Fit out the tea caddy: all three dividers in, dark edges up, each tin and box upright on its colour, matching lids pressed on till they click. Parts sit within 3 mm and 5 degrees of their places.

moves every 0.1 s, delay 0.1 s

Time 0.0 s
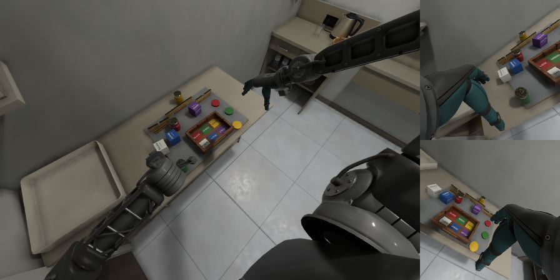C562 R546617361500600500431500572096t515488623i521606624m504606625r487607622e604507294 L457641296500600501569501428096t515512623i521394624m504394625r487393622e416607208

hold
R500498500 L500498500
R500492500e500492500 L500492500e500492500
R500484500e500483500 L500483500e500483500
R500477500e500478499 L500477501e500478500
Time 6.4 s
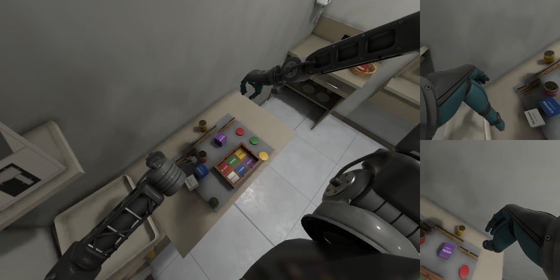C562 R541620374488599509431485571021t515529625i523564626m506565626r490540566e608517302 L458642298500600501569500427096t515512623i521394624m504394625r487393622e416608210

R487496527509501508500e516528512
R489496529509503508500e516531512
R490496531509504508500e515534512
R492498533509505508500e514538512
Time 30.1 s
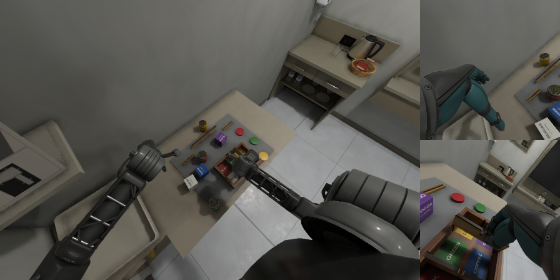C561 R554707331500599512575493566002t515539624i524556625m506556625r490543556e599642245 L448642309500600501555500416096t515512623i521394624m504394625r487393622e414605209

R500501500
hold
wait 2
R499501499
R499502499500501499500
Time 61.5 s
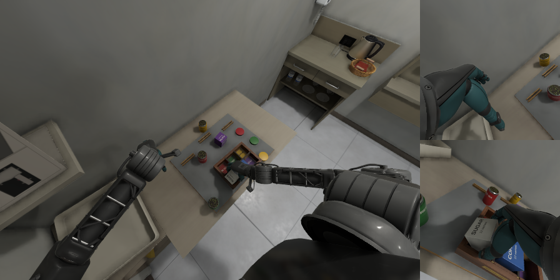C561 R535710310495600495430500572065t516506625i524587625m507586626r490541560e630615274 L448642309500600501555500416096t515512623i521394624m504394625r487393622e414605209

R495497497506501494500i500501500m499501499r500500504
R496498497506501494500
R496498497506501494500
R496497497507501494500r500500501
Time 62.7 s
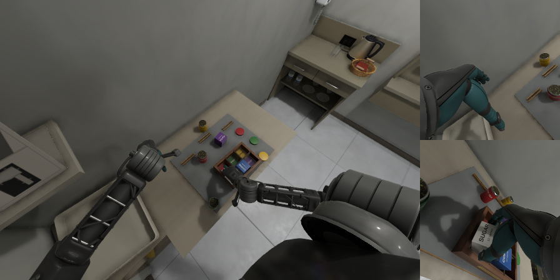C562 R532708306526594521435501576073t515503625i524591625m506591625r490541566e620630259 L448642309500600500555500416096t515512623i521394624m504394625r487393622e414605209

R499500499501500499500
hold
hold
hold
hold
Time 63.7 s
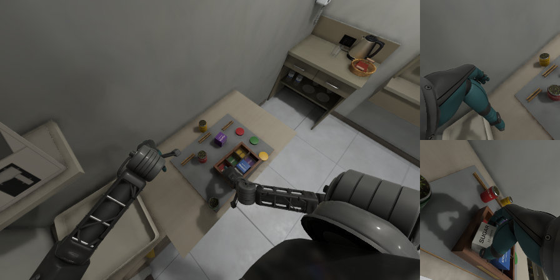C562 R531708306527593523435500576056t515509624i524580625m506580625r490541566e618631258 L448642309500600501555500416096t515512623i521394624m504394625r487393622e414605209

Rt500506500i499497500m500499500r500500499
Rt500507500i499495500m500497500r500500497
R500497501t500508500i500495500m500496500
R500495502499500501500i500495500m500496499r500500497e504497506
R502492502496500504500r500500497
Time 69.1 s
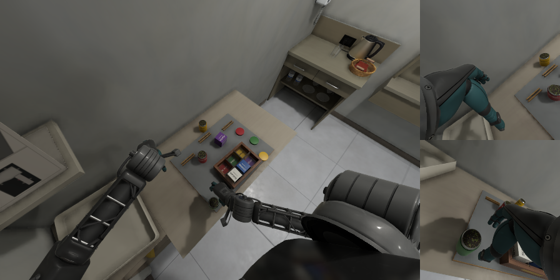C562 R509701278496600497445501584072t515503625i524590626m506590626r490540566e614633240 L448642309500600500555500416096t515512623i521394624m504394625r487393622e414605209

R490506488
R497502496
hold
R501501500
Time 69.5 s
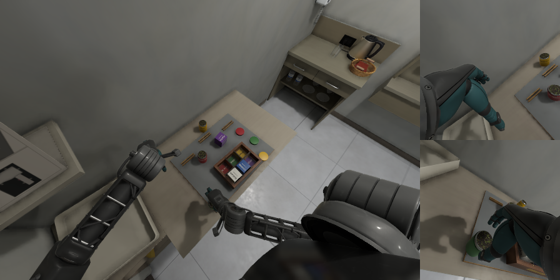C562 R505704273499600499446500584072t515503625i524590626m506590626r490540566e607636233 L448643309500600501555500416096t515512623i521394624m504394625r487393622e414605209

hold
hold
hold
hold
R500509500501500499500
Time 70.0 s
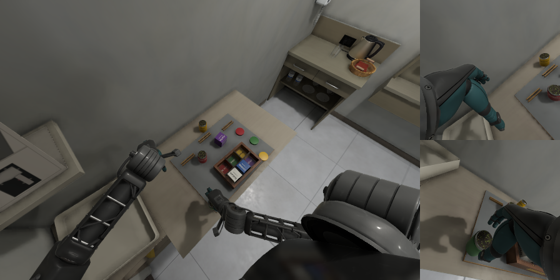C562 R505704273499600499446500584072t515503625i524590626m506590626r490540566e607636233 L448643309500600501555500416096t515512623i521394624m504394625r487393622e414605209

R501518499
R500521499500500499500
R500519500
R500511500
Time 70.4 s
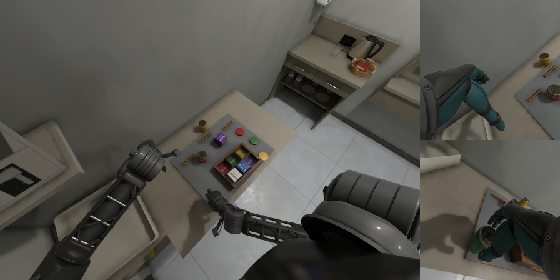C562 R506711273500600500446501584072t515503625i524590626m506590626r490540566e605637233 L448643309500600500555500416096t515512623i521394624m504394625r487393622e414605209

R500504500
hold
hold
Rt500505500i500495500m500494500
Rt500511500i500489500m500488500
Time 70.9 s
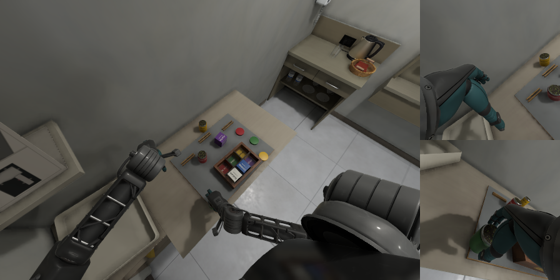C562 R506713273500600500446500584072t515503625i524590626m506590626r490540566e604637233 L448642309500600501555500416096t515512623i521394624m504394625r487393622e414605209

Ri500489500m500488500
Rt500510500i500495500m500495500
Rt500497500m500500499
Rt500502499i499498499m500497499
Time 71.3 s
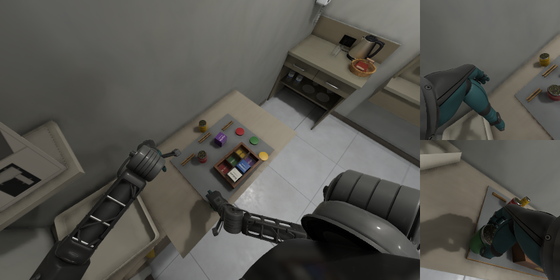C561 R506713273500600500446500584053t515512625i524580626m506580626r490540566e604637233 L448643309500600501555500416096t515512623i521394624m504394625r487393622e414605209

Rt500507499i499495499m500494499r500500497
Rt500510499
R500498500t500511499i500495500m500494499r500500497
R500491500r500500497
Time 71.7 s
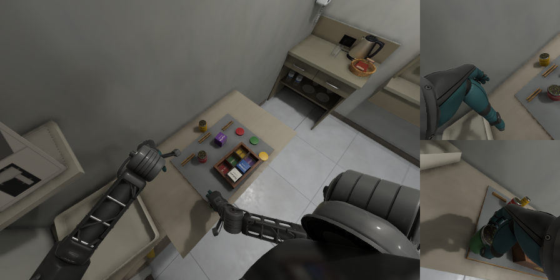C562 R506713273500600500446501584052t515512624i523579625m506579625r490540564e604637233 L448643309500600501555500416096t515512623i521394624m504394625r487393622e414605209

R501483502500499500500i500495500r500500497
R504472507500496500500r500500497
R507464514500494500500e519494518
R512464523500490500500m500494499r500501497e524493533
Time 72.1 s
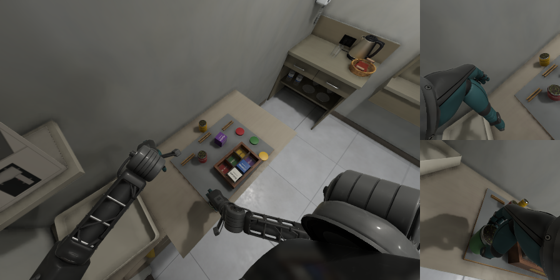C562 R506706274500600500444500583051t515512624i524578626m506579625r490541560e607636234 L448643308500600500555500416096t515512623i521394624m504394625r487393622e414605209

R515469531500486500500e529489547
R518476536500484500500e529483556
R518483537500483500500t501511499r500501498e528476560
R518488537500482500500e525469562
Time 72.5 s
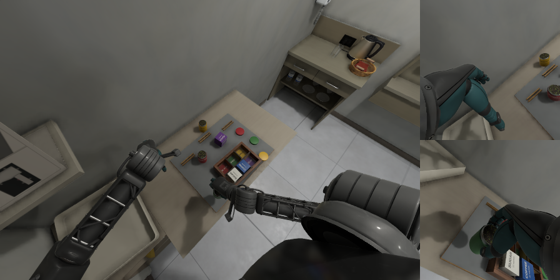C562 R513692287500600500429500571051t515512624i524578626m507579625r490541557e619630253 L448642309500600501555501416096t515512623i521394624m504394625r487393622e414605209

R518492538500482500500e521462563
R519495538500483500500e517455562
R520497538500483500500
R520498537500483500500
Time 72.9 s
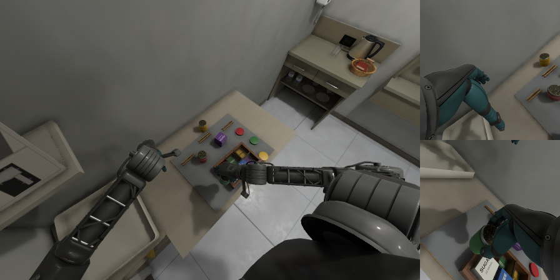C562 R520688303500600501413500549051t515512624i524578626m507579625r490542556e629614280 L448642309500600501555501416096t515512623i521394624m504394625r487393622e414605209

R520499537500483500500
R519502536499483499500
R518503535499483499500
R515504530500487500500
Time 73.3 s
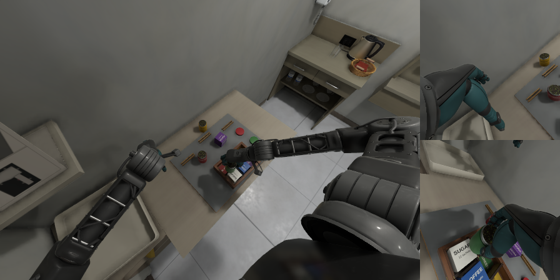C562 R529687319500600501403500525051t515512624i524578626m507579625r490542556e627589305 L448642309500600501555501416096t515512623i521394624m504394625r487393622e414605209

R512506522500491500500
R510508515499492500500
R508507516499492500500
R506511515500493500500
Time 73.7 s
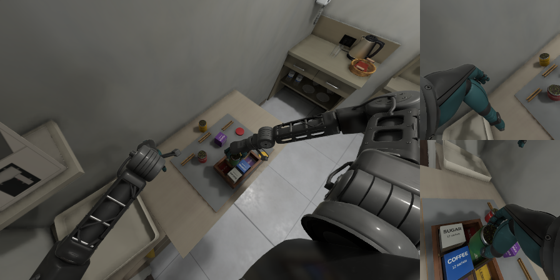C562 R534690330500600501400500509051t515512624i524578626m507579625r490542556e623581312 L448642308500600500555500416096t515512623i521394624m504394625r487393622e414605209

R505520511500494500500
R504519506500495500500
R502509503
hold
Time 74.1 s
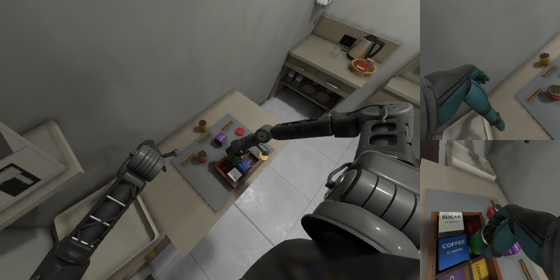C562 R537697336500600501400500500051t515512624i524578626m507579625r490542556e622589310 L448642308500600500555500416096t515512623i521394624m504394625r487393622e414605209

hold
hold
hold
hold
R498501501499500501500
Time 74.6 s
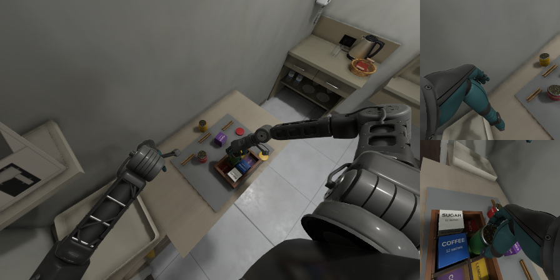C562 R537697336500600501400500500051t515512624i524578626m507579625r490542556e622590310 L448642309500600501555500416096t515512623i521394624m504394625r487393622e414605209

R496504502
R497511501
R499517500
R499520500
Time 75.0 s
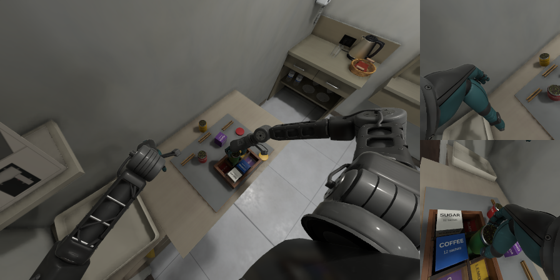C562 R536699337499600500400499500051t515512624i524578626m507579625r490542556e622594309 L448642309500600501555500416096t515512623i521394624m504394625r487393622e414605209

R499520501
R500515500
R500509500
R500504501
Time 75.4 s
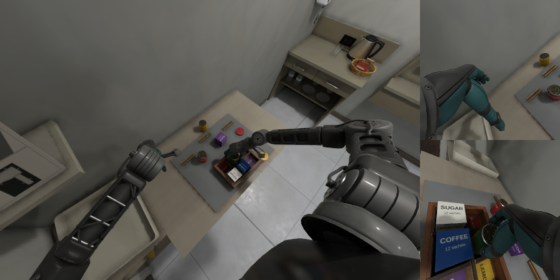C562 R536707337499600500400499500051t515512624i524578626m507579625r490542556e620602306 L448642309500600500555500416096t515512623i521394624m504394625r487393622e414605209

R500502500
hold
hold
hold
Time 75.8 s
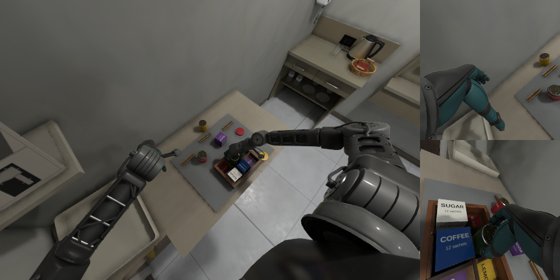C562 R536709337499600500400499500051t515512624i524578626m507579625r490542556e620603305 L448642309500600501555500416096t515512623i521394624m504394625r487393622e414605209

R500498500
hold
R501499501
hold
R501501500
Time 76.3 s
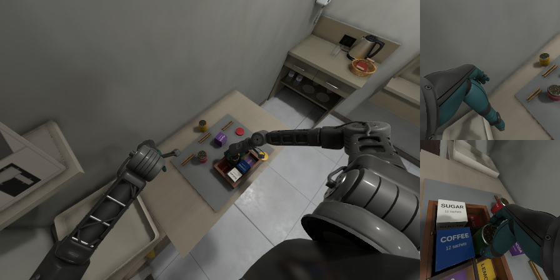C562 R536709337499600500400499500051t515512624i524578626m507579625r490542556e620603305 L448642309500600501555500416096t515512623i521394624m504394625r487393622e414605209

R500501500
R500501500
hold
R500500500
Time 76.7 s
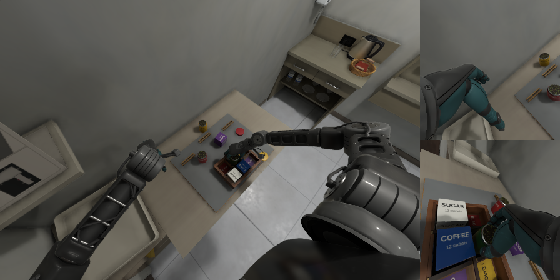C562 R536709337499600500400499500051t515512624i524578626m507579625r490542556e620603305 L448642309500600500555500416096t515512623i521394624m504394625r487393622e414605209

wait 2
Rt501505500i500497500m500497500
R500499500t500499500i500499500m500499500
Rt500498500i500502500m500502500
R500497500t500496500i500504500m500504500
R500489500t500491500i500512500m500512500r500499503
R498481501t500493500i500510500m500509500r500499505
R489475502t500497500r500499505
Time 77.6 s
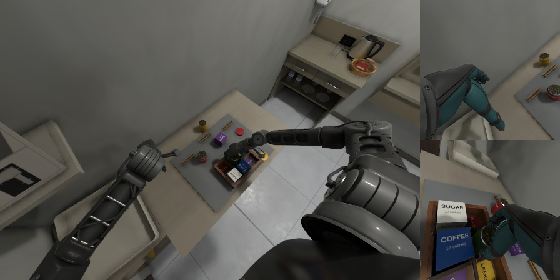C562 R536707337499600500400499500063t516507624i524584626m507585626r490542556e621601306 L448642309500600500555500416096t515512623i521394624m504394625r487393622e414605209

R476474503r500499506
R461482504500499500500r500499505
R451492505i499500500
R447499505500499500500r500500502
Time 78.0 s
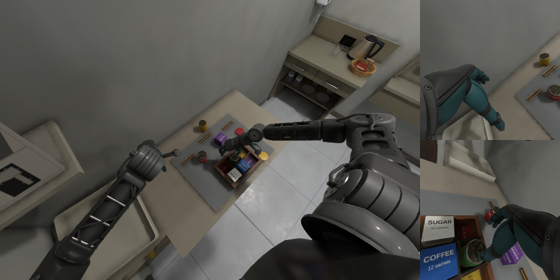C561 R526697338499600500400499499072t515503624i524590626m507590626r490540564e618600309 L448642309500600501555500416096t515512623i521394624m504394625r487393622e414605209

R447503505501499500500
R447505506501499500500
R449507505
R458510504501499500500
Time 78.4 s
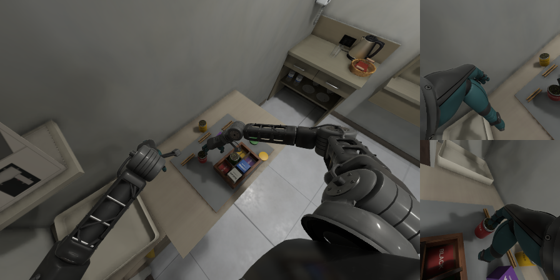C561 R503698340499600500400499498071t515503624i523590626m507590626r490540566e603616310 L448642309500600500555500416096t515512623i521394624m504394625r487393622e414605209

R470512503
R485508501500499500500
hold
R500500500
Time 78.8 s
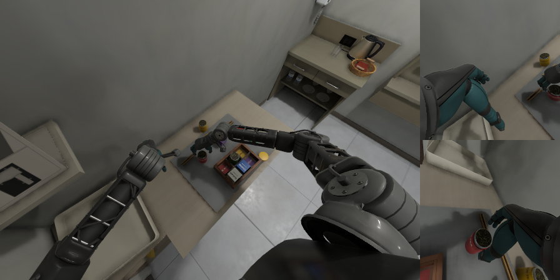C562 R489702341499600500400499496071t515504624i523590626m507590626r490540566e590624310 L448642309500600500555500416096t515512623i521394624m504394625r487393622e414605209

hold
hold
R501509499500500501500
R501518497500500502500
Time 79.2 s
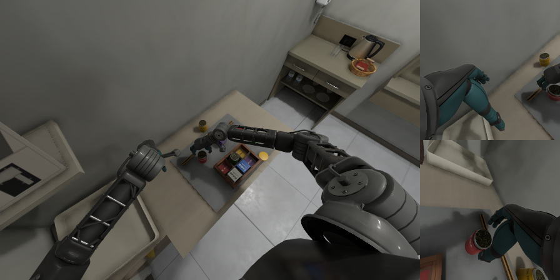C562 R489702341499600500400499496071t515504624i523590626m507590626r490540566e590624310 L448642309500600501555500416096t515512623i521394624m504394625r487393622e414605209

R500522496
R499520498e493505497
R500512500
hold
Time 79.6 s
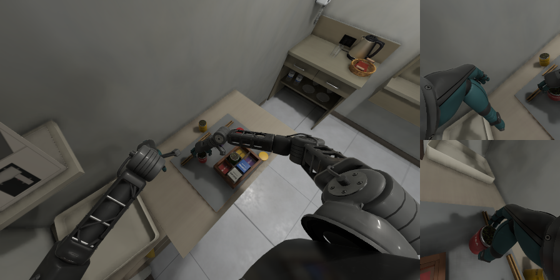C562 R489711340498600500400498496071t515504624i523590626m507590626r490540566e588627308 L448642309500600500555500416096t515512623i521394624m504394625r487393622e414605209

R500501500
hold
Rt500506500i500496500m500494500
Rt500512500i500490500m500488500
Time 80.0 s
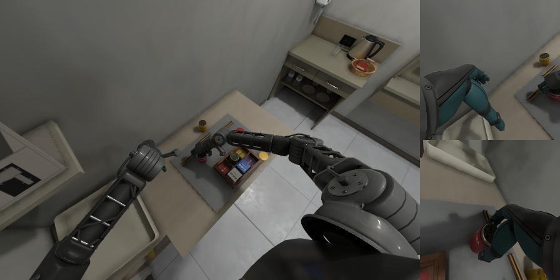C562 R489712341498600500400498496071t515504624i523590626m507590626r490540566e587627308 L448642309500600501555500416096t515512623i521394624m504394625r487393622e414605209

Rt499512500i500490500m500488500
Rt499504500i500490500m500494500
Rt500498500i501500500m500500499
Rt500503500i500500499m500497499
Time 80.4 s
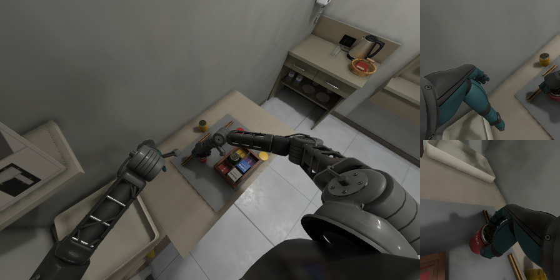C562 R489712341498600500400498496053t515512625i523580626m507580626r490540566e587627308 L448642309500600501555500416096t515512623i521394624m504394625r487393622e414605209

Rt501510499i500499499m500495498r500500497
Ri499496500m500494499
R500498500t500510499i500494500m500493499r500500497
R501492500m500492499r500500497
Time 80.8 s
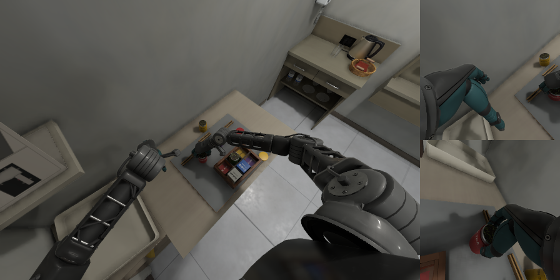C562 R489712341498600501400498496052t515513624i524581625m507580625r490540564e587627308 L448642309500600501555500416096t515512623i521394624m504394625r487393622e414605209

R502484500r500500497
R506474498r500500497
R512467495500501500500
R522468491r500501497
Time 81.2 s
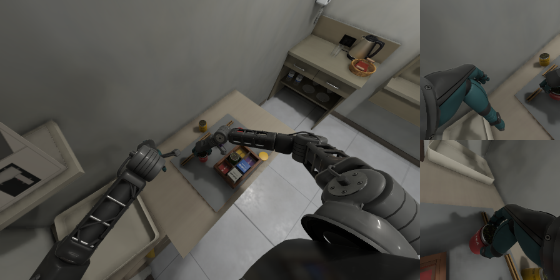C562 R490705340498600501400498496051t515513624i524579626m507579626r490540560e591625309 L448642309500600501555500416096t515512623i521394624m504394625r487393622e414605209

R531474486500501500500
R538484482
R541492480499501499500r499501499
R542497480
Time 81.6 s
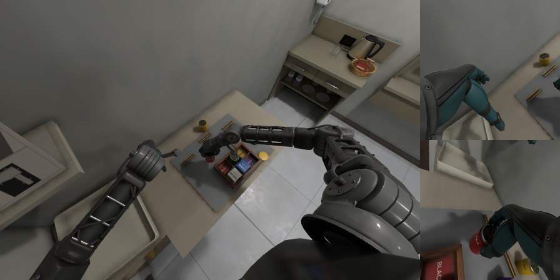C562 R503694334498600501400498498051t515513624i524579626m507579626r490541557e607614309 L448642309500600501555500416096t515512623i521394624m504394625r487393622e414605209

R540500481500501500500
R532505485500501500500r500501499
R522509490
R511507494
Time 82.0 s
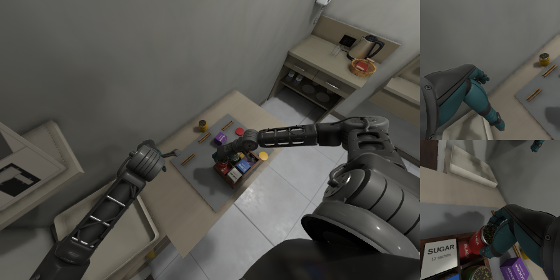C562 R520695326498600501400498499051t515513624i524579626m507579626r489542556e618600309 L448642309500600501555500416096t515512623i521394624m504394625r487393622e414605209

hold
hold
hold
hold
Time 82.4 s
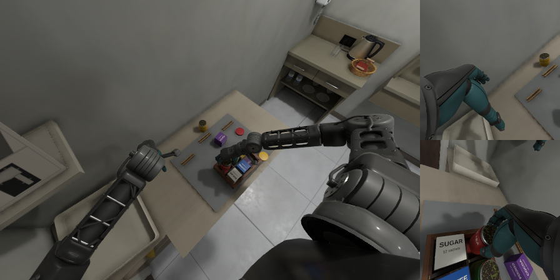C562 R523697324498600501400498499051t515513624i524579626m507579626r490543556e620599309 L448642309500600500555500416096t515512623i521394624m504394625r487393622e414605209

hold
R500501500
R500503499500500501500
R499510499
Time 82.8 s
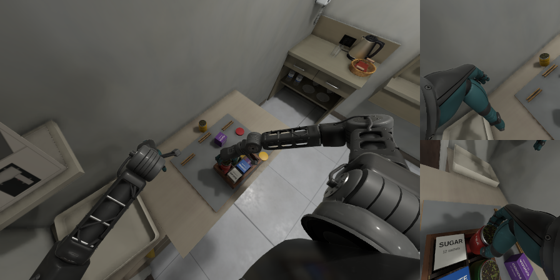C562 R522697324498600501400498499051t515513624i524579626m507579626r490543556e620599309 L448642309500600501555500416096t515512623i521394624m504394625r487393622e414605209

R499517500
R499521500
R500520500
R500515500
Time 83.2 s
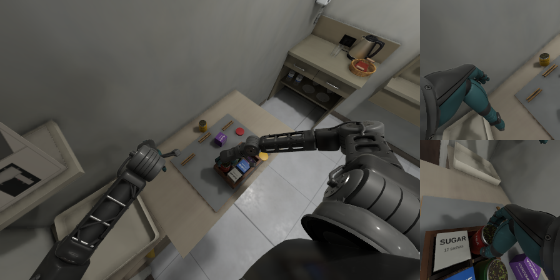C562 R522705324498600501400498499051t515513624i524579626m507579626r490543556e618604307 L448642309500600500555500416096t515512623i521394624m504394625r487393622e414605209

R500509500
R500504501
R500501501
hold
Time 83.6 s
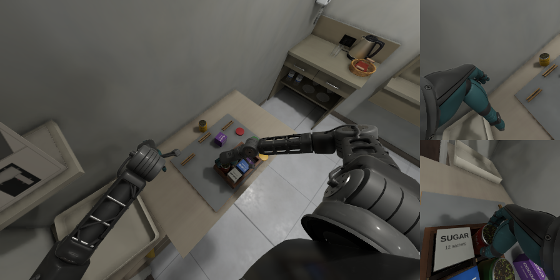C562 R522709324498600501400498499051t515513624i524579626m507579626r490543556e617608306 L448642309500600500555500416096t515512623i521394624m504394625r487393622e414605209

hold
hold
Rt500505500i499498500m500497500
Rt501500500i500499500m500499500
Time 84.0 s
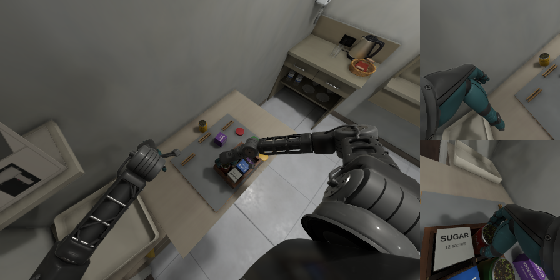C562 R522709324498600501400498499051t515513624i524579626m507579626r490543556e616608306 L448642309500600501555500416096t515512623i521394624m504394625r487393622e414605209

R500498500t500498500i500502500m500502500
R500496500t500496500i500504500m500504500
R500489500t500491500i500511500m500512500r500499502
R500482502500501500500i500509500m500509500r500498506
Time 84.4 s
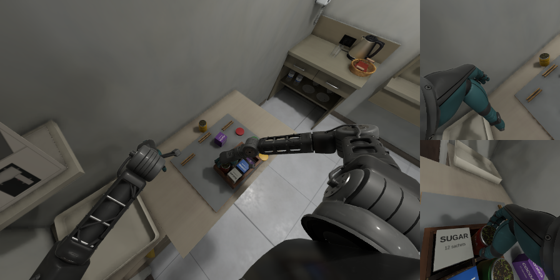C562 R522707324498600501400498499059t515509625i524583626m507582626r490543556e617607306 L448642309500600501555500416096t515512623i521394624m504394625r487393622e414605209

R500481513500505500500t500496500r501497507
R499485524500510500500r500498506
R497491533499515500500r500500504
R497497538499517500500r500500503
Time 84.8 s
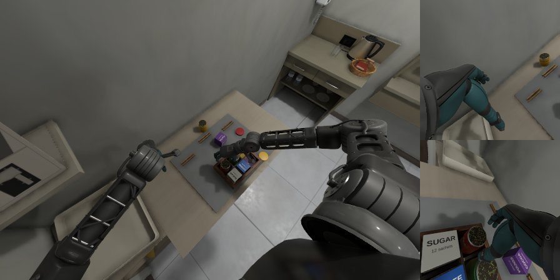C561 R522700331498600501401498510072t515503625i524590626m507590626r490540563e618603307 L448642309500600501555500416096t515512623i521394624m504394625r487393622e414605209

R497501540500517499500
R497503541500517499500t500501500r500500501
R496504541500518500500
R496505540500518500500
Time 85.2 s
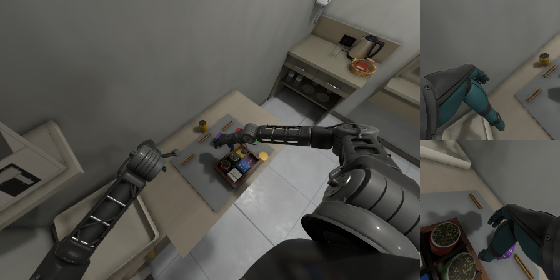C562 R521700349498600500406498535072t515503625i524590626m507590626r490540566e615608307 L448642309500600501555500416096t515512623i521394624m504394625r487393622e414605209

R496506539500517499500
R496507539501517499500
R497509532501514500500
R498511523500510500500
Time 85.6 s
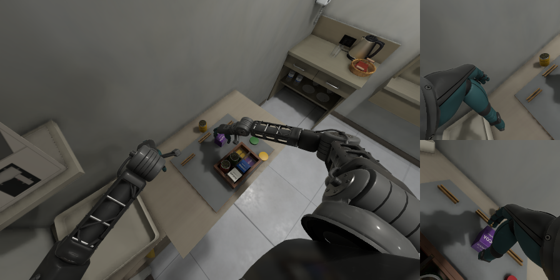C561 R519703366499600500419499558071t515504625i524590626m507590626r490540566e608617305 L448642309500600501555501416096t515512623i521394624m504394625r487393622e414605209

R499508513500505500500
R499503505501502500500
hold
hold
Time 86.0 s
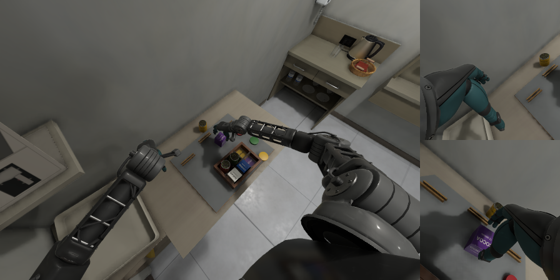C561 R519706371498600500423499564071t515504625i524590626m507590626r490540566e603621305 L448642309500600501555500416096t515512623i521394624m504394625r487393622e414605209

hold
R500506501
R500513501501500499500
R499515500
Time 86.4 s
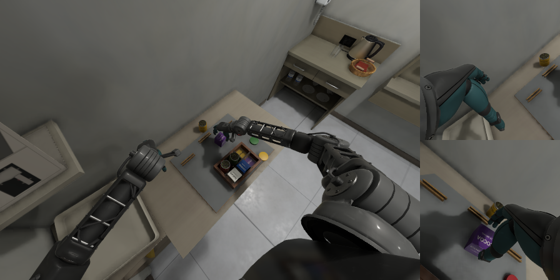C561 R519708371499600500423499564071t515504625i524590626m507590626r490540566e603622305 L448642309500600501555500416096t515512623i521394624m504394625r487393622e414605209

R498514500
R500508501
hold
hold
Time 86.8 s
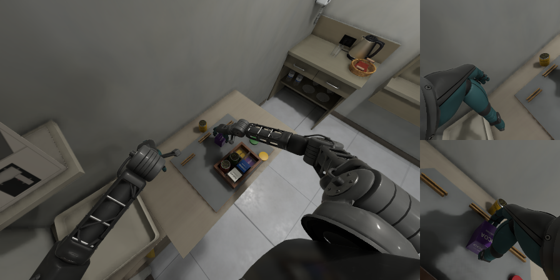C562 R519712371499600501423499564071t515504625i524590626m507590626r490540566e600624304 L448642309500600501555500416096t515512623i521394624m504394625r487393622e414605209

hold
Rt500505500i500495500m500495500
Rt500511500i500489500m500488500
Rt500511500i500489500m500488500
Rt500501500i499500500m500499499
Rt500504500i499501500m499500499r500500498
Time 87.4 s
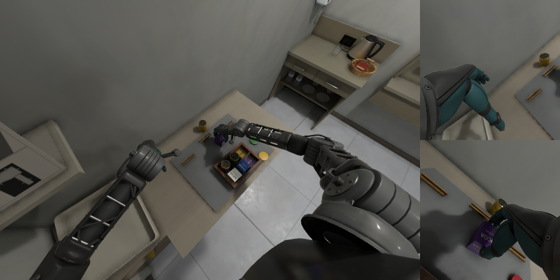C562 R519712371499600501423499564056t515511625i524582626m507581626r490540566e600624304 L448642309500600501555500416096t515512623i521394624m504394625r487393622e414605209

Rr500500497
R500499500t500505500i500497500m500497500r500500497
R500491500m500496499r500500497
R501481499r500500497
